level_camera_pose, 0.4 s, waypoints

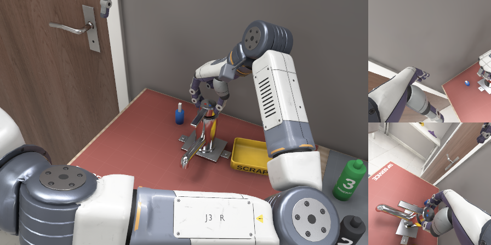R 70 491 611, 0 100 0, -78 0 62, 32, tips 15 22 124, 24 69 126, 7 69 125, -10 40 58, -21 39 53. L -127 286 701, 0 100 0, -45 0 -89, 96, tips 15 12 123, 21 -106 124, 4 -106 125, -13 -107 122, -28 -104 102. Camera 1487, 2 67 74, 100 -3 0
R518623403500600500422500562032t500500500i500500500m500500500r500500500l500500500 L468571425500600500455500411096t500500500i500500500m500500500r500500500l500500500

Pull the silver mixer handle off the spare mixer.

R518619403500600500422500562017t503534488i498482494m499485494r500501498l500501499
